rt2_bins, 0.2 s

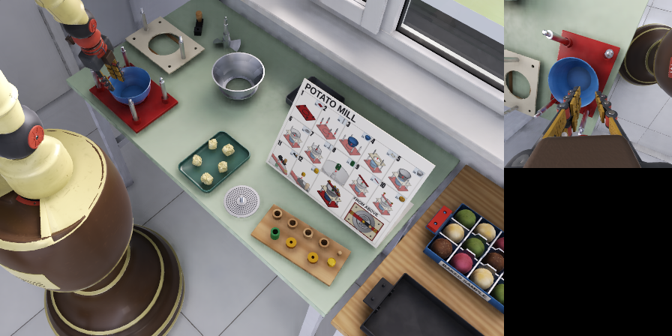R 424 22 135, 18 1 -98, -98 9 -18, 31. Base. Camera -400 -725 1254, 50 17 -85, 33 -94 0

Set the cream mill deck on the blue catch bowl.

0 166 136 142 128 134 161 178 128 128 128
